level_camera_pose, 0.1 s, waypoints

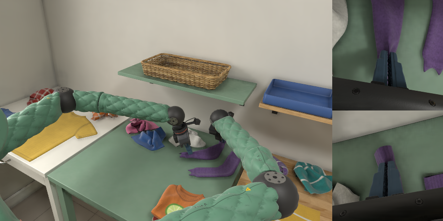R 312 714 1055, 27 85 46, 86 0 -51, 4. L 134 713 951, 39 92 1, 3 0 -100, 4. Base. Camera 1558, 1 46 89, 100 -3 0
R578679514527585546586500449004 L534678488539592501503500400004 B500500500

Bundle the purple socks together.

R579676511527585546586500449006 L535676485538592501504500400006
